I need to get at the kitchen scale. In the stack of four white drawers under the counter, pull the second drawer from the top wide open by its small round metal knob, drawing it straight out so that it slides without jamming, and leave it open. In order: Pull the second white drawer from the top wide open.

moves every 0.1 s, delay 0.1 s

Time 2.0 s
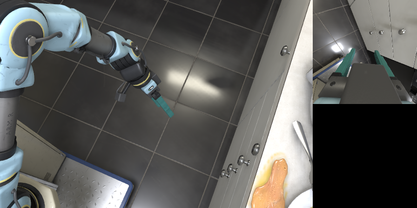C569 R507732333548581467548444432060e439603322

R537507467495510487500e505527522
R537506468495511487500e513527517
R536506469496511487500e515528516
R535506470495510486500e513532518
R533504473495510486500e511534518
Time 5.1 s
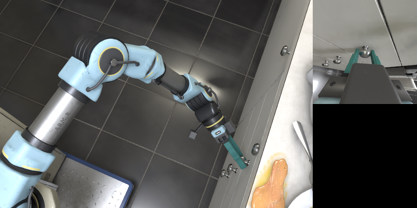C569 R565739293558537427475423441034e467650336

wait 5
R498499500
R495499502
R491499504
R486499506
R479499509
R472499512
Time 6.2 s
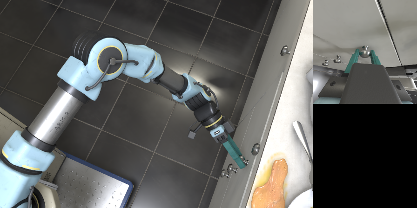C569 R564739293558537428475423441034e465650337

R467499514
R464499515
R459499518
R452499521
R449499522
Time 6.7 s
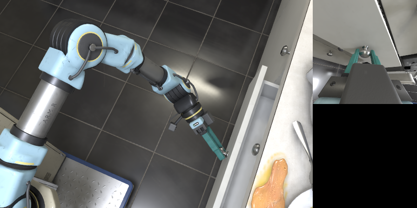C569 R547739301559537428475423441034e453646342

R448499523
R449499523
R449499523
R449499523
R448499523
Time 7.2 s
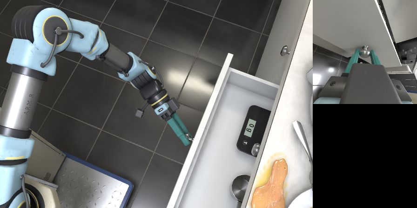C569 R521739312559537428475424441034e434641347

R448499523
R449499523
R450499523
R450499523
R450499523
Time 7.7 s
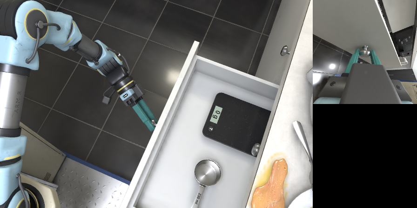C569 R494739323558537428475423441034e426634346

R449499524
R453499522
R459499520
R468499516
R474499513
